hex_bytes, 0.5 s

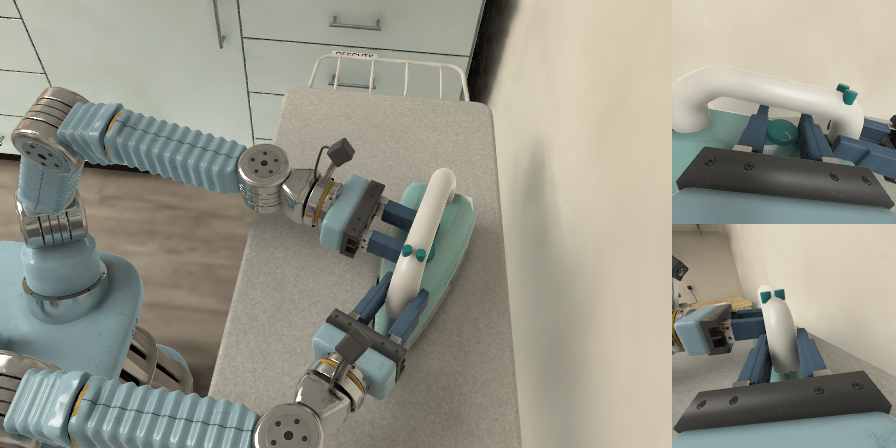R 96 609 385, 57 -1 82, 82 -6 -57, 35. L 124 602 456, 91 9 -39, -40 0 -92, 40. Camera 1574, 2 78 63, 100 -2 0

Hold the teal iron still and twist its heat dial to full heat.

7FD7FF80E802800800ABF7FB7FE7FB3F880886A9A3
